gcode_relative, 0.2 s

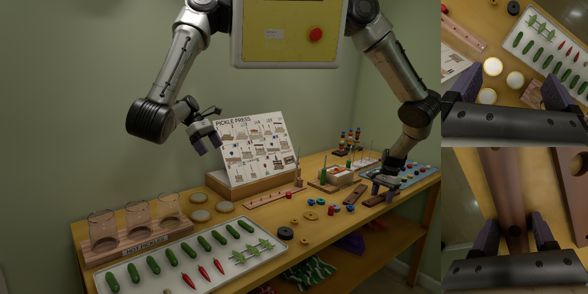R 176 -537 17, -8 15 -99, 88 47 0, 53. L 93 214 279, -35 -51 -79, -83 55 2, 94. Base. Camera -874 232 594, 95 -5 -31, -5 -100 0

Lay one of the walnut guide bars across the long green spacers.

T1 G91 G1 X0.5 Y-0.2 Z-0.3 A0.0 B0.0 C0.0 S15.7
